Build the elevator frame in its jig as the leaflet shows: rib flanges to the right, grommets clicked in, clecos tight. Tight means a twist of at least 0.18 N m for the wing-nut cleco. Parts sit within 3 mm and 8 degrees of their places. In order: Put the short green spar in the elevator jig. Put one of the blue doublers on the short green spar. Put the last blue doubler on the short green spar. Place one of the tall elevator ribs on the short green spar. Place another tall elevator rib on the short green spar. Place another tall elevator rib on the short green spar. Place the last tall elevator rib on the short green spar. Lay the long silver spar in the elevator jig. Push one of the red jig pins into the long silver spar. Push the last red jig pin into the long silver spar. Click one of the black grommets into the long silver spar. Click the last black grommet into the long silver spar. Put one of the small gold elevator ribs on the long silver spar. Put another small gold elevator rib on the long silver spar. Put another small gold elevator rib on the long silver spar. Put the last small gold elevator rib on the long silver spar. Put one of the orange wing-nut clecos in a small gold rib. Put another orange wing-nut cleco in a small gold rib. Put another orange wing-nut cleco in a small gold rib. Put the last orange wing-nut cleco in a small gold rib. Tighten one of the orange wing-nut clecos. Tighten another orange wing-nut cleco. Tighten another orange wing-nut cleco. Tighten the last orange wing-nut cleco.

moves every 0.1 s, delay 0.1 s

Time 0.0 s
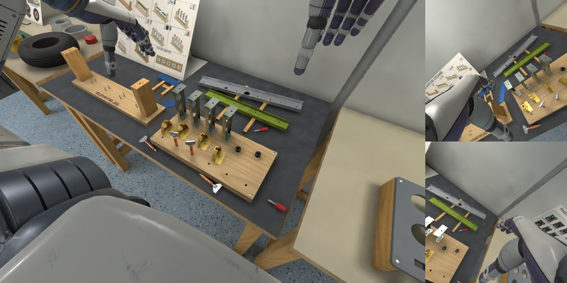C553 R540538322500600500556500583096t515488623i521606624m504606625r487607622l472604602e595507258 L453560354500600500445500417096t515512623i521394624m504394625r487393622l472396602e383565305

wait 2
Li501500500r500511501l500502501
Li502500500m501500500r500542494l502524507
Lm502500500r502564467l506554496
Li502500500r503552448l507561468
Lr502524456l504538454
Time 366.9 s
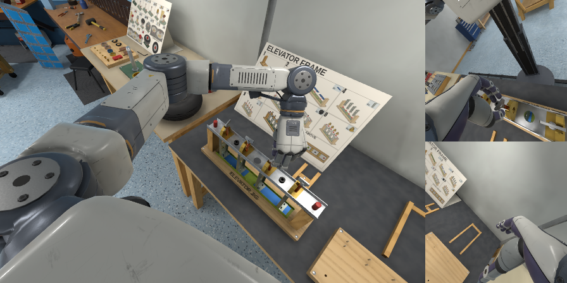C553 R646538235500600500556500583096t515488623i521606624m504606625r487607622l472604602e624549159 L548620325500600500506500600022t515472625i524435625m506435625r490460565l479461559e473567347

L500496500500486500500
L499490500500464499500
L497489500500449499500e450494506
L497493500500445499500
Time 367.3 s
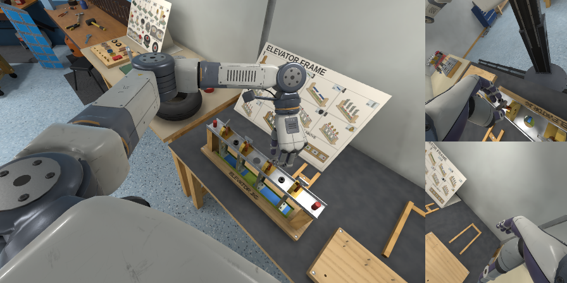C553 R646538235500600500556500583096t515488623i521606624m504606625r487607622l472604602e623549159 L547618325500600501472499596022t515472625i524435625m506435625r490460566l478461560e466567348

L499497500499447499500
L501499500499452499500
L501500499500456499500
L501500499500458499500
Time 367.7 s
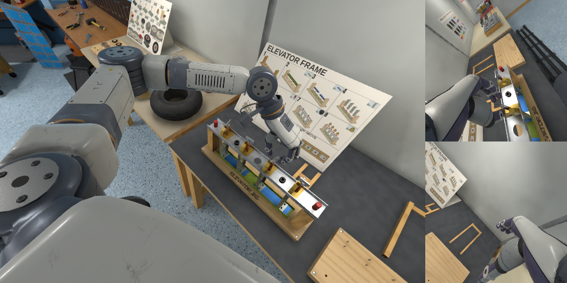C553 R646538235500600500556500583096t515488623i521606624m504606625r487607622l472604602e624549159 L548617325500600500415500552022t515472625i524435625m506435625r490460566l478461560e449564349

L500500499500460500500
L499500500500460500500
L500500500500458500500
L501500500500456500500
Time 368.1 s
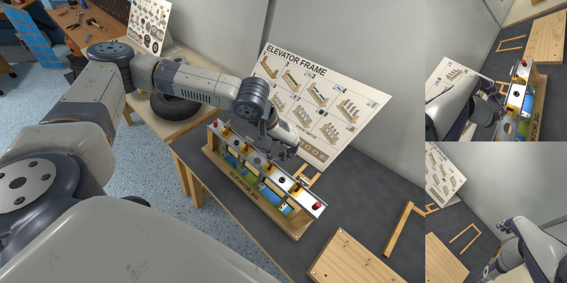C553 R646538235500600500556500583096t515488623i521606624m504606625r487607622l472604602e624549159 L547617324499600500400499495022t515472625i524435625m506435625r490460566l478461560e444562349

L501500500500452500500
L501500500500447500500
L501500500500445500500
L501500500501444500500t500497500i500501500m500502500e557515494
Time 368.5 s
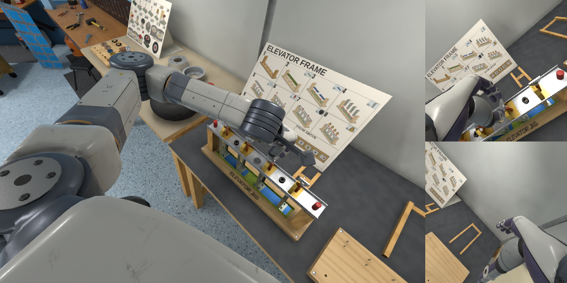C553 R646538235500600500556500583096t515488623i521606624m504606625r487607622l472604602e624549159 L547616324500600499429500430022t515472625i524435625m506435625r490460566l478461560e454567349

L501506500500443501500t500494500i500504500m500504500e559501493
L501512500500445502500m500504500e557489492
L500511500t500495500i500504500m500504500e534487495
L499505500501502501500t500495500i500504500m500504500e502490501
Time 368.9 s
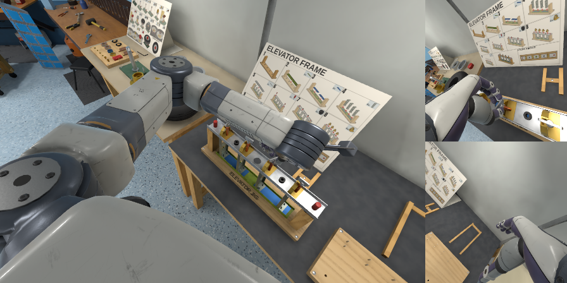C553 R646538235500600500556500583096t515488623i521606624m504606625r487607622l472604602e624549159 L548620324501600499498499400013t515466625i524438625m506439625r490460566l478461560e476569346

L498501500500531501500i500504500m500504500e475485508
L497500501500549501500t500499499i500501500m500502500
L498501500500557501500t501490496i499505498m500503498r500499499l500500499e446484509
L499501500500559500500t502479491i498509496m499507496r500500497l501500497
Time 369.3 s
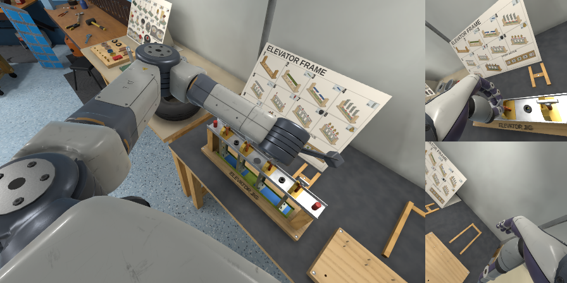C553 R646538235500600500556500583096t515488623i521606624m504606625r487607622l472604602e624549159 L548620325500600500451500413008t515464625i524439626m506442625r490460566l478461560e469563349

L500500500500557500500t502474489i498513495m499510495e451485501
L500500500500552499500t503473487i497516493m499511494r500500497
L501500500499546499500t503474486i497517493m499512493r500500497l501500498
L500500500499540499500t502475487l501500498
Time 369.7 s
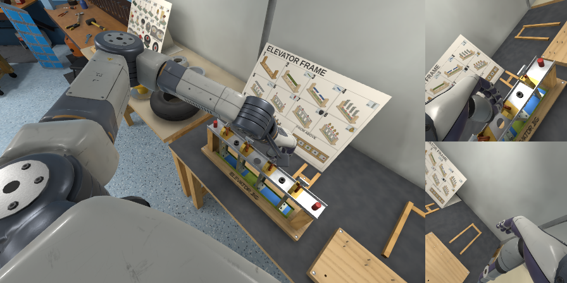C553 R646539235500600500556500583096t515488623i521606624m504606625r487607622l472604602e624549159 L547621324499600501404499473000t516457622i523441625m506446623r490460562l479461557e450557350

L501499501499537499500t502476488m500511494r500500497l500500498
L501499502499535500500t502477489r500500497l500500498
L502499502500534500500t502478489i498515494m501510495l500500498
L501499500500534499500t501480490m500509495r500499498l500499498e507521500
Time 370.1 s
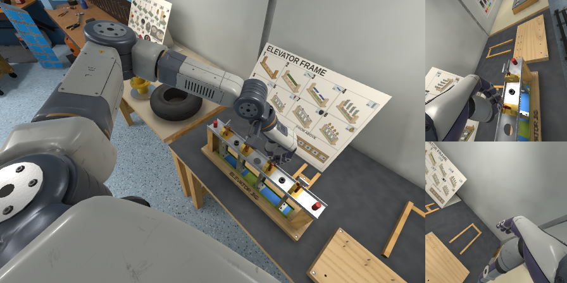C553 R646539235500600500556500583096t515488623i521606624m504606625r487607622l472604602e624549159 L547621325499600501404499527000t516457622i522442624m506446623r491460559l479461554e447552349

L501499499499535499500t500481491i499513495e508537499
L500500500499539500500t499483492i500512496m499508496r499499499l500499499e516541498
L500500500500548500500t498484493i499511496m499507496r499499499l500499499
L500500499500556500500t499489496i499507498m499505498r500499499
